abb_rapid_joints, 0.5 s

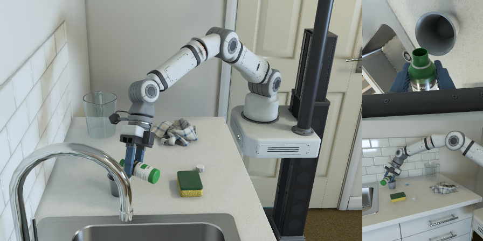R joints -45 52 56 24 44 -121, 590 614 89, 14 54 -83, -43 -73 -54, 40. Torso joints 482. Camera 555 1566 681, -9 -91 -42, -100 8 4
MoveAbsJ [-44.7,52.2,56.3,24.0,44.2,-120.8], vmax, fine, tool0;
g_MoveTo 40.0;
Set_torso [482.1];

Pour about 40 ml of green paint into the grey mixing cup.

MoveAbsJ [-40.2,56.2,52.0,42.8,52.9,-128.0], vmax, fine, tool0;
g_MoveTo 33.5;
